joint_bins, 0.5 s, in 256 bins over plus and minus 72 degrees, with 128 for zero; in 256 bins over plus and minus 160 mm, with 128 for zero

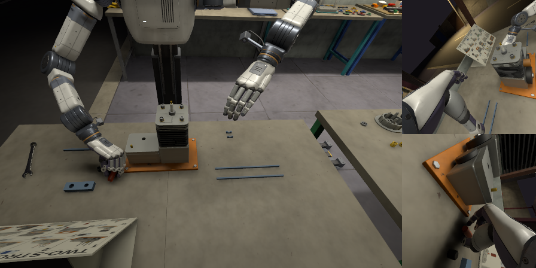R joints 27 37 -44 87 62 -40 -70, 595 -177 14, 53 -8 -85, 15 99 0, 17, tips 15 25 124, 15 69 126, 6 43 74, -10 40 66, -21 39 60. L joints 103 70 -110 109 101 -35 -13, 547 253 272, 12 -12 -98, -69 70 -17, 96, tips 15 19 119, 21 -112 121, 4 -112 122, -12 -113 118, -28 -111 98. Torso joints 729. Base. Camera 993 80 626, -69 10 -72, 9 99 5

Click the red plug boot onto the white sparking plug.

128 128 128 128 128 128 128 0 128 134 128 129 120 128 128 128 128 128 128 128 128 128 128 128 128 128 128 128 128 128 255 128 128 128 128 128 128 128 128 128 128 128 128 128 128 128 128 128 128 128
